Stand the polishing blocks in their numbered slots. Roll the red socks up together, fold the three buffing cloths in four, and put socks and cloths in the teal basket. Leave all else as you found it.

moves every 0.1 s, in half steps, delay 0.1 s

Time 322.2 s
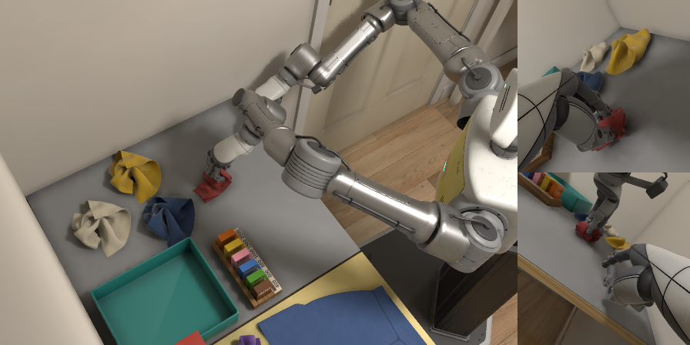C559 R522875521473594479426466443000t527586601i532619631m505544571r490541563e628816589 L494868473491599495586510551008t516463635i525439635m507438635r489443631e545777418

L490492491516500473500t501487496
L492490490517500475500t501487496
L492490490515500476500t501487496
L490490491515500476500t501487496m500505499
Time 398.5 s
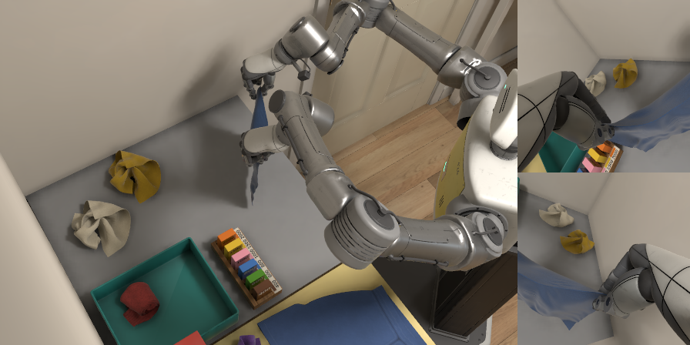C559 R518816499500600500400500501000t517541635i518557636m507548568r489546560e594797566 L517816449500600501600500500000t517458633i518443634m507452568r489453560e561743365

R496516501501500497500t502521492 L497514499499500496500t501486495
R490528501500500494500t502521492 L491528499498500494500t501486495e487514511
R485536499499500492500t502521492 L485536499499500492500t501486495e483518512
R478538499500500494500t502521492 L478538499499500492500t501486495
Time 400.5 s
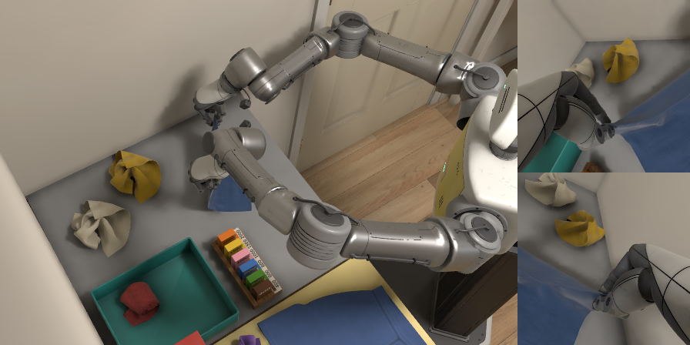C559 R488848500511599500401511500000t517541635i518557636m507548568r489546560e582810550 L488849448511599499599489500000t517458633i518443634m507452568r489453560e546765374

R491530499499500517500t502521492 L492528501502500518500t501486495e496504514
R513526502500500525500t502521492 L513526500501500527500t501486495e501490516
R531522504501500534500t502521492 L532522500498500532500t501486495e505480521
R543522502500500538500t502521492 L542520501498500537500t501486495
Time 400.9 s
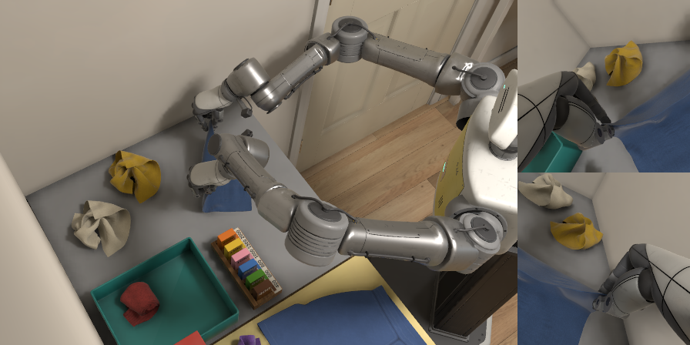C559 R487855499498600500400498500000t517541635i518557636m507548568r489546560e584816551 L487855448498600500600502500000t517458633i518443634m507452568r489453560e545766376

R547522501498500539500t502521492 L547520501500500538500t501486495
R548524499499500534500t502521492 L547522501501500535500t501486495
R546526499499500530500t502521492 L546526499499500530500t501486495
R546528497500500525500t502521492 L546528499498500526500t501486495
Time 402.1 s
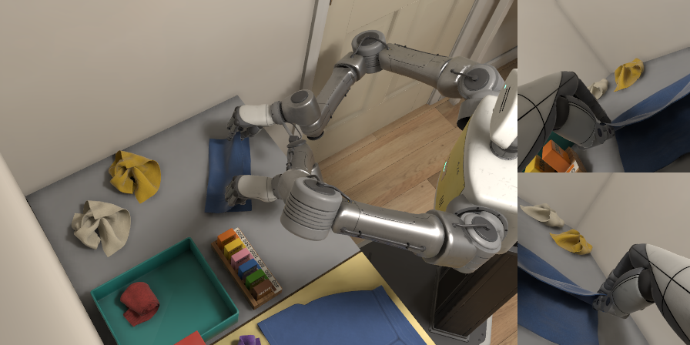C559 R503866499455589500411455500000t517541635i518557636m507548568r489546560e606844566 L503866449454589500589546499000t517458633i518443634m507452568r489453560e543769391

Rt502521492 Lt501486495
Rt502521492 Lt501486495
Rt502521492 Lt501486495
Rt502521492 Lt501486495
R502500499t502521492 L504500499t501486495
R503504501499498503500t502521492 L508502499501498502500t501486495
R503508503499496504500t502521492 L513506502501496504500t501486495
R506510506500496506500t502521492 L516510505501496504500t501486495
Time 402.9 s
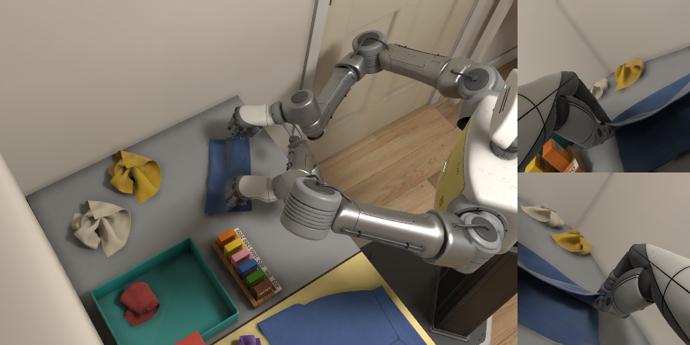C559 R504867500454589500411454500000t517541635i518557636m507548568r489546560e607845567 L504866448454589499589546500000t517458633i518443634m507452568r489453560e543769391

R506512506500496506500t502521492 L517512507501494504500t501486495
R506512506500494506500t502521492 L517514507500494506500t501486495
R504512507499494504500t502521492 L517514507500496506500t501486495
R504514507499496504500t502521492 L517514507500496506500t501486495
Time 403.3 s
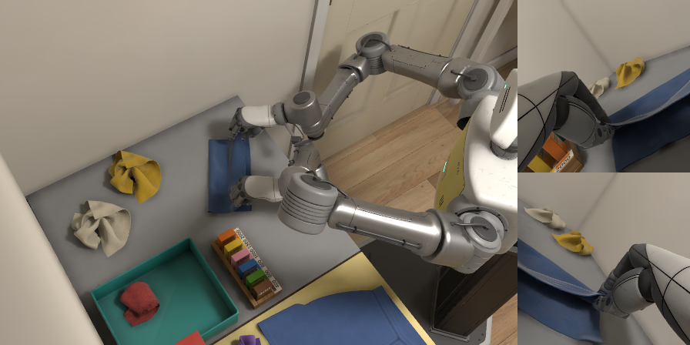C559 R504869501450587498413450496000t517541635i518557636m507548568r489546560e610847568 L507869450451587498587549504000t517458633i518443634m507452568r489453560e542773396

R504514505499498504500t502521492 L516514505t501486495
R503514503499498504500t502521492 L516516505499498504500t501486495
R503514503499498504500t502521492 L514514504499498504500t501486495
R501508502t502521492 L509508503t501486495
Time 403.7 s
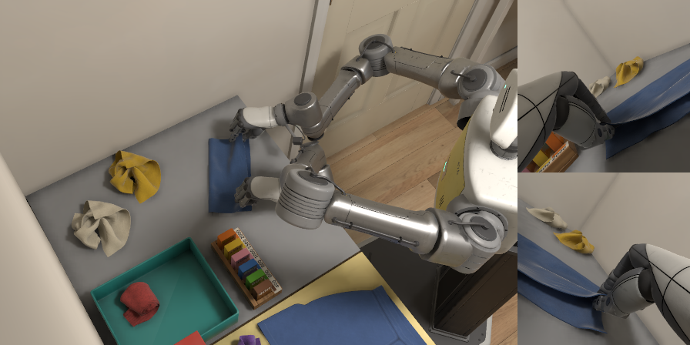C559 R505872502448586497414448495000t517541635i518557636m507548568r489546560e613850569 L510872451449586497586552505000t517458633i518443634m507452568r489453560e541777400

R501504502t502521492 L505504503t501486495
R502500499t502521492 Lt501486495
Rt502521492 Lt501486495
Rt502521492 L503498497t501486495
Rt502521492 Lt501486495
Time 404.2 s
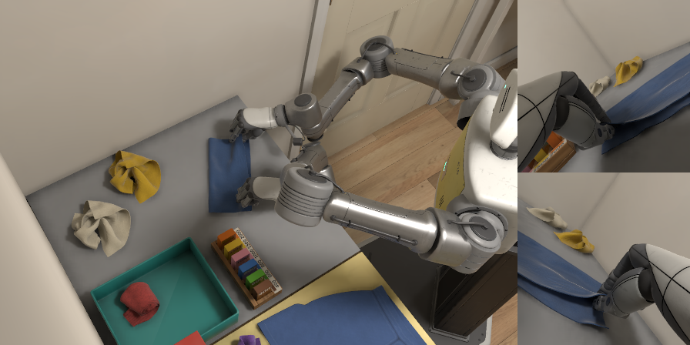C559 R504874503447585496415447495000t517541635i518557636m507548568r489546560e615852569 L511874452447585497585553505000t517458633i518443634m507452568r489453560e541779403

Rt502521492 L501498497t501486495
Rt502521492 Lt501486495
Rt502521492 Lt501486495
Rt502521492 Lt501486495
R504498499t502521492 L504498499t501486495
R506498498t502521492 L506498500t501486495
R508498499501500502500t502521492 L508498499t501486495
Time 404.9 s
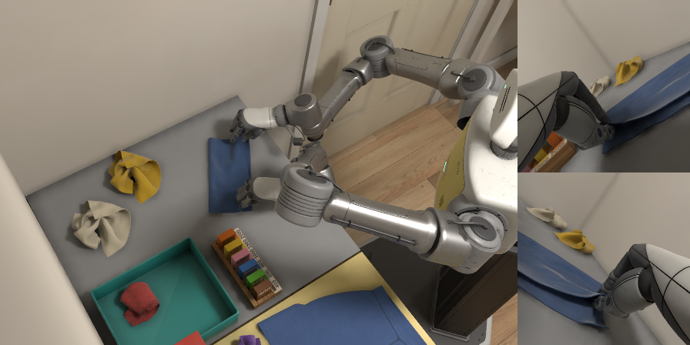C559 R505874503447585496415447495000t517541635i518557636m507548568r489546560e615852569 L511873452447585497585553505000t517458633i518443634m507452568r489453560e541779402

R508498499t502521492 L508498499t501486495
Rt502518493i503482493m500500501r500500501 Lt501488496i502512496m500500501r500501501
R502496499t501512496i501490496m500499506r500498505 Lt500494498i501505498m500502504r500502505
R497494499t500503499i499500499r500500507 L499496498t499502500i499496500m500503508r500502508
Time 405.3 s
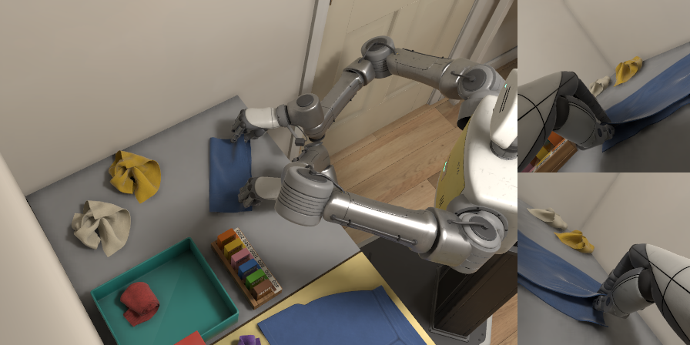C559 R506874503447585497416447495000t517541635i518557636m507548568r489546560e616852569 L512873452447585497585553505000t517458633i518443634m507452568r489453560e541779403

R495494497t500499500i499504500m500498509r500498509e492490501 L495494497t499502501i499495501m500501510r500500507
R495494497t500500499i500503499m500500508r500498507 L493492498t499506501i499492501m500499508r500501506
R493492498t500498499i500503499 L493494498
R493492498t500498500 L493494498t499504500i499496500
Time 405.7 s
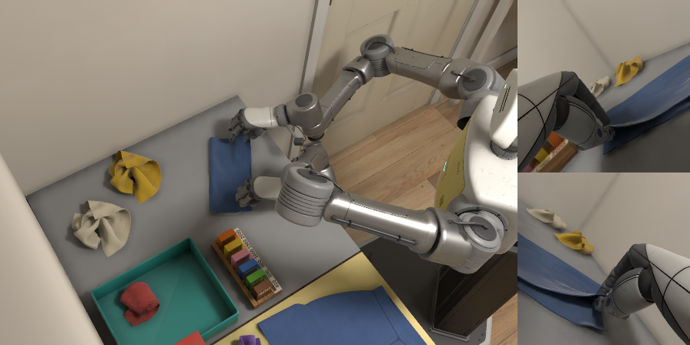C559 R505873503447584497416446495000t517541635i518560636m507546578r489544570e615851569 L511873452447585497585553505000t517461634i517438635m507454578r489455569e541778402

R493492498t499497500i499503500 L493492498i500497500
R495492497t499495500i499504501 L493492498t500503500i500497500
R495492497t499493500i499507501 L495492497t499505500i499494500
R501494497t498491500i499509500 L501494497t498508500i499492500
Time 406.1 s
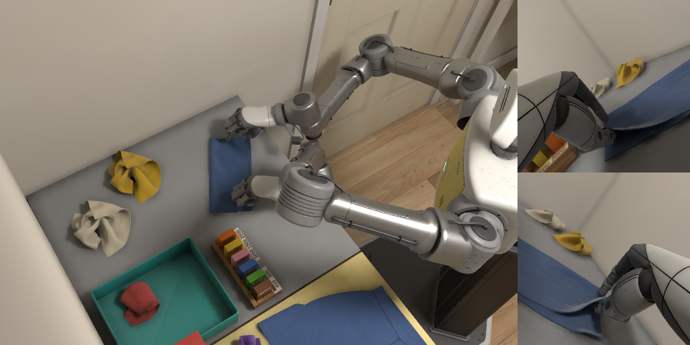C559 R503872503447585497416447495001t516538634i517563635m507547581r489543571e613850569 L509872452447585497585553506007t516465634i517433635m507453580r489456571e541777402

R512496498t498490500i499511500 L514496497t499507500i500493500
R525498500 L525498500
R534498501 L535500503i500498500
R539498504 L541500503t500501500
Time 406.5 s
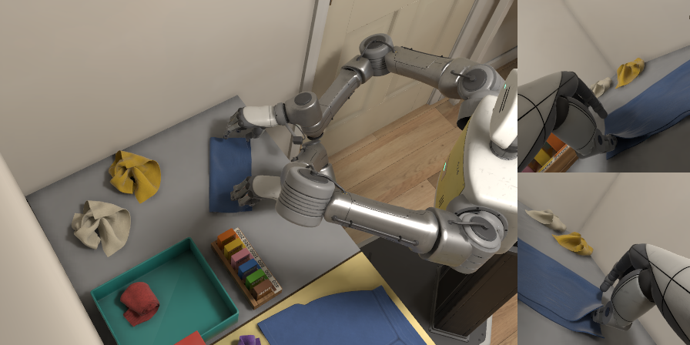C559 R505871503447585496416447495018t515527634i516574635m507547581r489543571e614850569 L511871452448585497585553505019t515474634i517425635m507453580r489456571e542776402

R543498502 L545500502
R547494501 L545494502
R547490501e523492520 L545490502e508490531
R543480502 L543480502e515472539
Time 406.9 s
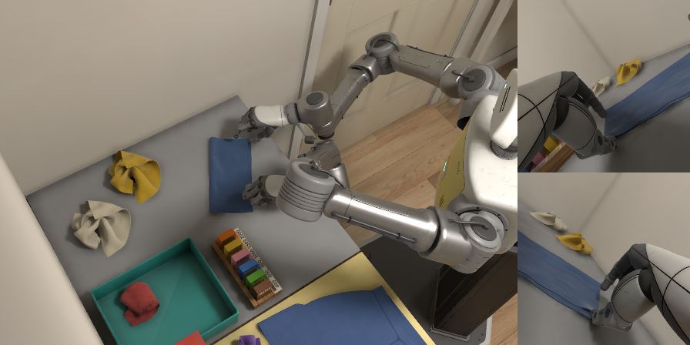C559 R513871503447584497416446495020t514526634i516576636m507547581r489543571e620852573 L520871452447585497585553505020t514474634i516424635m507453580r489456571e542777406

R537468502 L537468502e519462532
R530458501 L530456501e517460513
R520448497 L521448499
R511456496 L512458498
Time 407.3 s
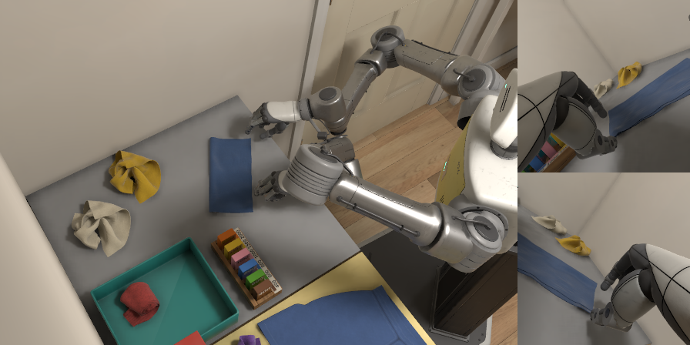C559 R521866504446584496416446495020t514526634i516576636m507547581r489543571e623848577 L527865453447585497585553505020t514474634i516424635m507453580r489456571e545770411

R508478497 L506480498
hold
hold
hold
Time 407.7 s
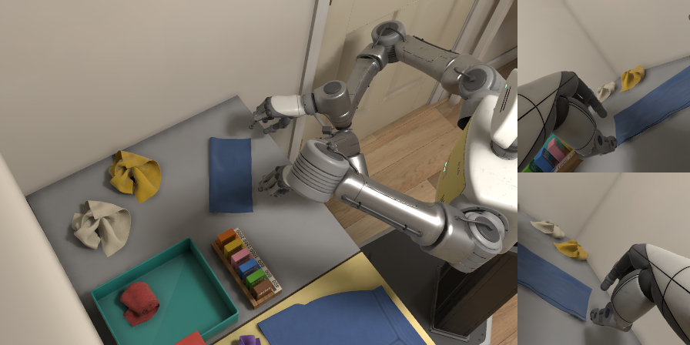C559 R523860504447585497416447495020t514526634i516576636m507547581r489543571e623845578 L529860453447585497585553506020t514474634i516424635m507453580r489456571e547766410

hold
Li500499500
Lt499505501i500493502m499500505r500501502
L501498497t497516502i500482502m498495524r500502516
Lt496527501i504475501m497471547r499488543
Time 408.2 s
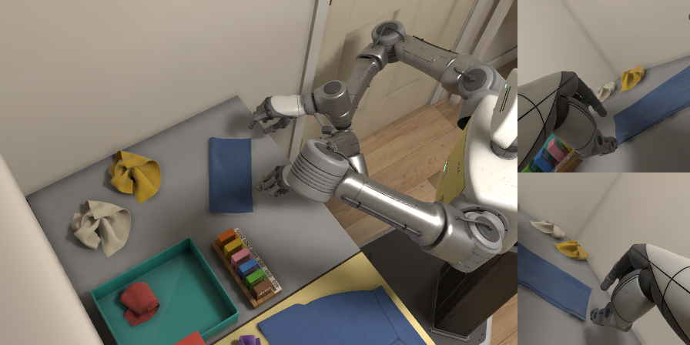C559 R523860504447585497416447495020t514526634i516576636m507547581r489543571e623845578 L529860453447585497585553505025t514477635i517419637m506453584r489457573e547766411

Lt496529498i507474498m500447547r498455556
Lt497519497i505484498m501442527r499429539
Li504491498m501468507r501451515
Lm501484500r502478499
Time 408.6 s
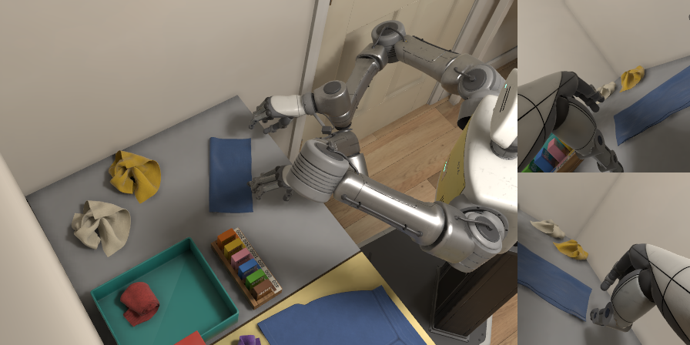C559 R523860504447585497416447495020t514526634i516576636m507547581r489543571e623845578 L529860453447585497585553505094t509507634i523391636m505403636r487415632e547766410

Lr501491498
Rt500499500i500501500 L499498498500498500500t500498500i501501500m500502499r500498499
R504496501499500498500t499495500i500504500 L496494501503492497500t501495500i500505500m500504499r500503500
R509494503i500504500 L490490508504484492500t501494500i500505500m500504499
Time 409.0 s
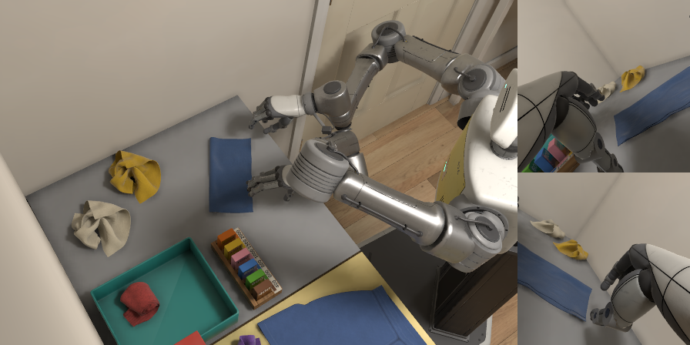C559 R523860504447585497416447495021t514525634i516576636m507547581r489543571e623845578 L529860453448585496585552506101t509508633i525389635m506391635r489391631e547766410

R515490508501500496500i500503500 L483484512505476490500t500499500i500502500m500501500r500503500
R518490509502500493500t500499500 L479480513506472487500t500493501i500504501m500504501
R518488511 L478480516508468485500t500499500i500502500m500502500
R520490510501498496500 L476480517508468485500t500499500m500501500
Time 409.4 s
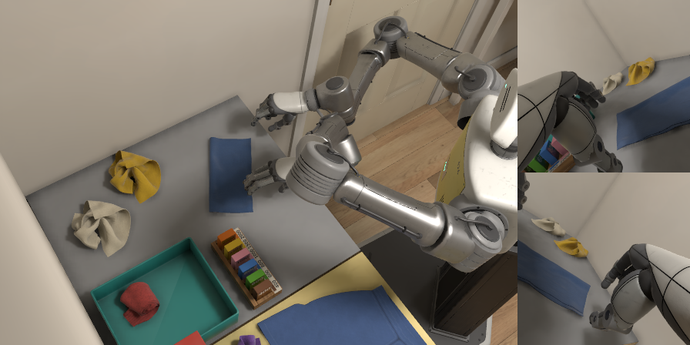C559 R526859506450586497414450495027t514521634i516580636m507547581r489543571e624842580 L525857456456589491586545523090t510501634i525395636m506395635r489395631e547765409

R520490510500498494500 L476480517506468485500
R518488511500500494500 L475480515506470487500
R518488509500500494500 L477482514508470487500
R518490511502500493500 L477482514508468487500
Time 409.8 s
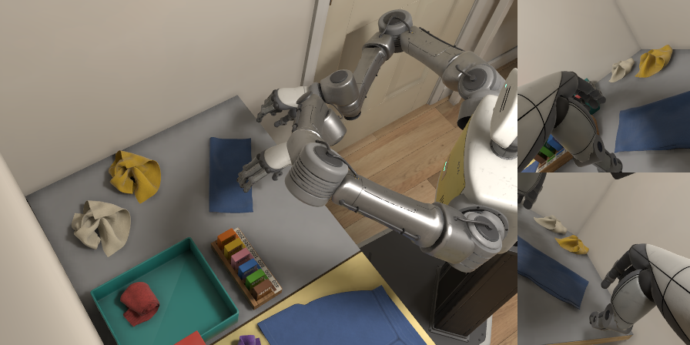C559 R529857509453588496412453494027t514521634i516580636m507547581r489543571e626838583 L521853459468594486583535544091t510502634i525395635m506395635r489395631e546766408

R518490511502500493500 L477484514508468485500
R518490511t500499500i500501500 L475488515506468485500t500498500i500503500m500502500r500502500e502508518
R518490509501500496500t499496500i500505500 L475492515506468487500t501495500i500506500m500505500r500504500e503508522
R518492509500500494500t499495500i500505500 L476494517509468490500m500505500r500505500e505508528
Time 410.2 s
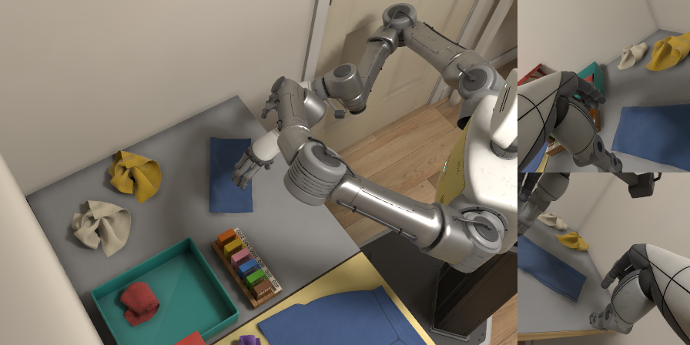C559 R533856511456590497410456494027t514521634i516581636m507547581r489543571e629834585 L516851463482597485573524564088t510501634i525397635m506396635r489396631e546768410

R516490509i500504500 L476498517510468492500t501496500i500504500m500505500r500505500e505510532
R518490509501500496500 L473500515509468497500t500495500i500504500m500502500
R518490509501500496500 L476504517509466497500t500499500i500501500m500501500r500501500
R516492509501500496500 L476508517509466497500m500501500
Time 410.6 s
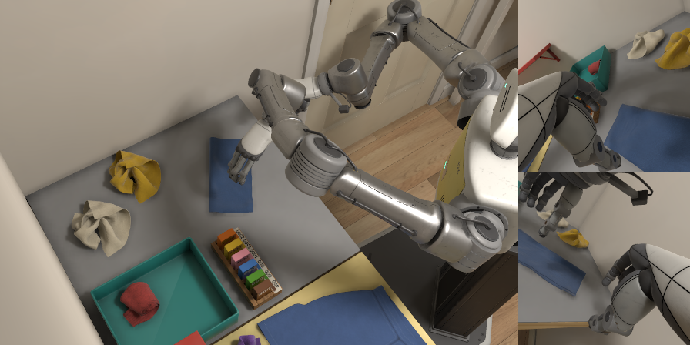C559 R537854514460591497409460494034t513516634i516585636m507547581r489543571e632831588 L511851467490599488557516581077t511495634i524403635m506402635r489402631e547770416

R516492509501500496500e512476511 L477510518509466497500t500501500e504532537
R516492509501500496500 L477512518509466497500e508528542
R516490509501500496500 L477512518509468497500e507534540
R514492510501500496500 L478512516509468497500
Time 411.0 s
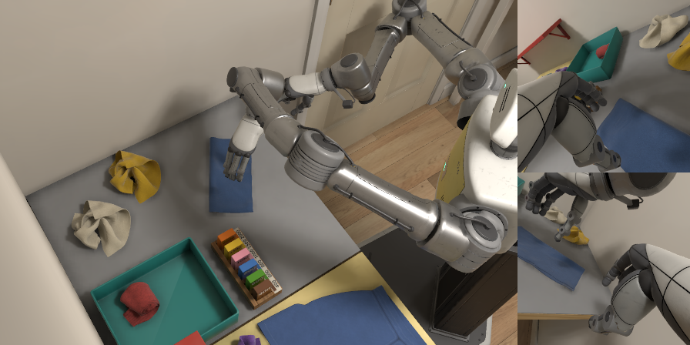C559 R540853516462593497408462494034t513516634i516585636m507547581r489543571e634826590 L506854471495600492535509593077t511496634i525403635m506402635r489401631e547776423

R513492506501500496500 L479514513509466497500
R511492507501500496500 L483516512509466497500i500501500r500501500
R513492508501500496500 L483522512508470499500t500499500m500501500
R516492509501500496500 L485530511506474500500
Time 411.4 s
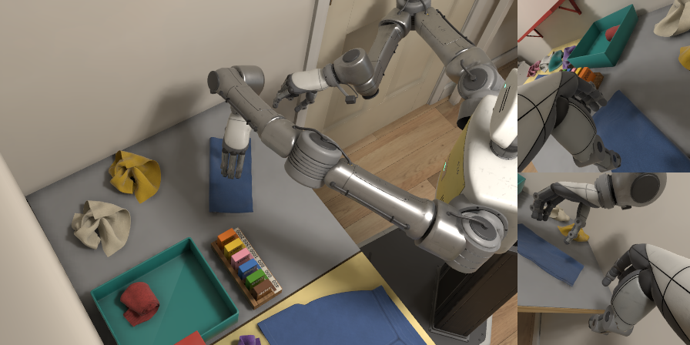C559 R542852518465594497406465494034t513516634i516585636m507547581r489543571e637823591 L502857475500600498512502599077t511496634i524403635m506402635r489402631e548785430

R516490511501500496500 L490546508504480501500r500501500
R514490510501500496500 L495556504502486499500
R509490508501500496500 L498550501502492499500
R506494504 L501534497501496502500
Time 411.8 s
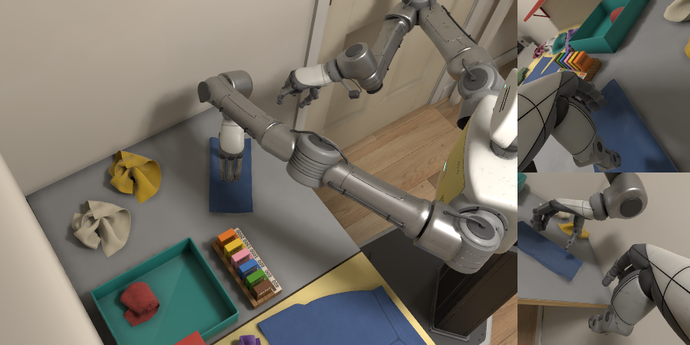C559 R545850521468595498405468494034t513516634i516585636m507547581r489543571e640819593 L499867477501600500498500600076t511495634i524403635m506403635r489403631e550796436

R504496501 L503516495501498502500
hold
hold
L501498497
L501506497
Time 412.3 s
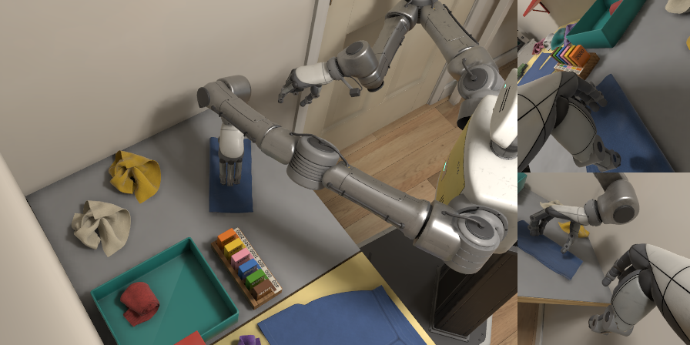C559 R546850521469595498405469494034t513516634i516585636m507547581r489543571e641817594 L499870477500600500497500600076t511495634i524403635m506403635r489403631e550800437

L503514497
L506518498
L506516498
L503510497
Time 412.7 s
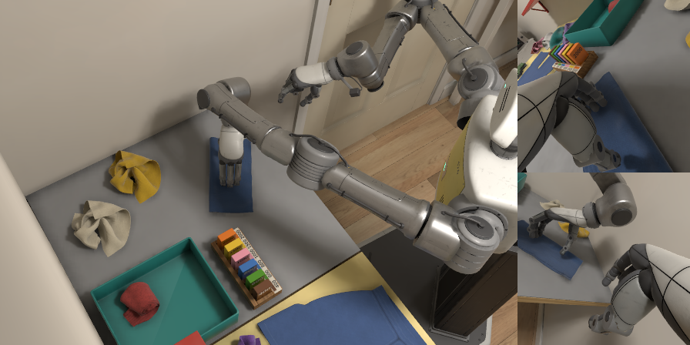C559 R546850521469595498405469494034t513516634i516585636m507547581r489543571e641817594 L499872477500600500497500600076t511495634i524403635m506403635r489403631e551802438

hold
hold
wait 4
L504496494
hold
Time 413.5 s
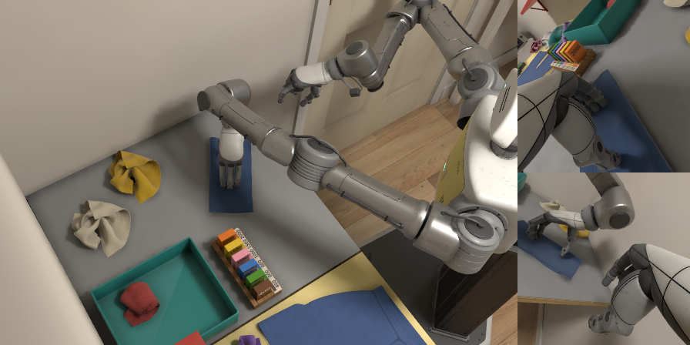C559 R546850521469595498405469494034t513516634i516585636m507547581r489543571e641817594 L499874477500600500497500600076t511495634i524403635m506403635r489403631e551803438

hold
hold
hold
L503502497
L503504497
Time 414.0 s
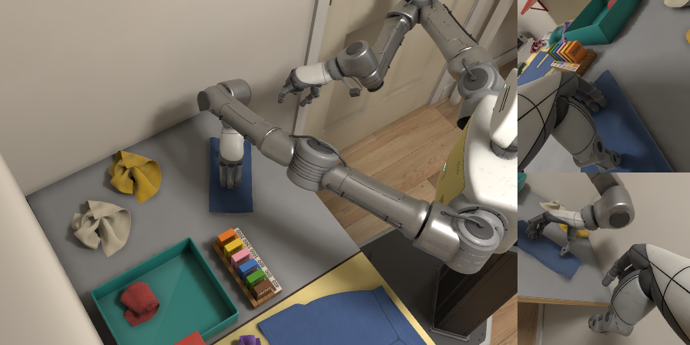C559 R546850521469595498405469494034t513516634i516585636m507547581r489543571e641817594 L499874477500600500497500600076t511495634i524403635m506403635r489403631e551803438

L503506497
L503504497
L503504497
L503506497
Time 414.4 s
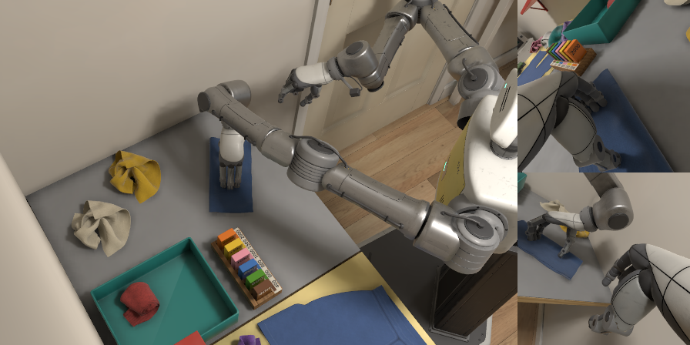C559 R546850521469595498405469494034t513516634i516585636m507547581r489543571e641817594 L500875477500600500497500600076t511495634i525403635m506403635r489403631e551803438

hold
L501504497m500500501
hold
Lt500498500i500503500m500502501r500501500
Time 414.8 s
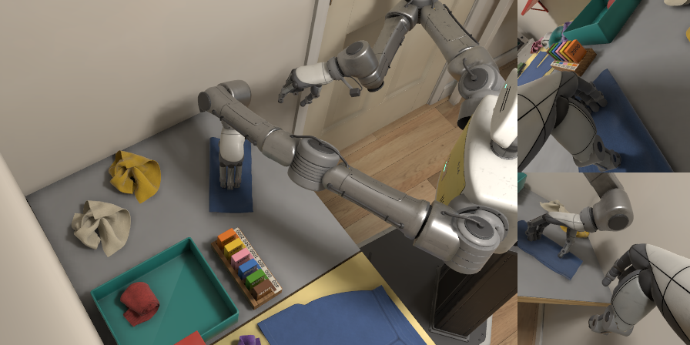C559 R546850521469595498405469494034t513516634i516585636m507547581r489543571e641817594 L500875477500600499497501600076t511495634i525403635m506403635r489403631e551804439

Lt500496500r500505500
Lt501488500i500507500m500504500r500506500
Lt501480499i500511500m500507500r500506500
Lt501479498i500513500m500508500r500505500
L503502497t501485498i500511499m500508500r500506500
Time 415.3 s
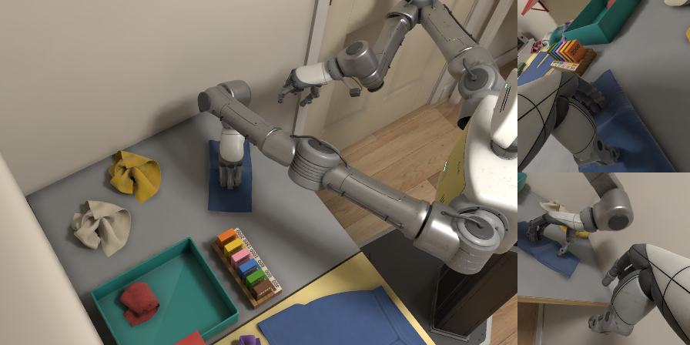C559 R546850521469595498405469494034t513516634i516585636m507547581r489543571e641817593 L500875477500600499497501600066t512489634i525408635m506405635r489408631e551804439

Lt499494499m500506500r500506500
Lt498502500i500502500m500503500r500503500
Lt498511502i500495501m500498501r500498500
Lt497515502i500492501m500496501r500495500
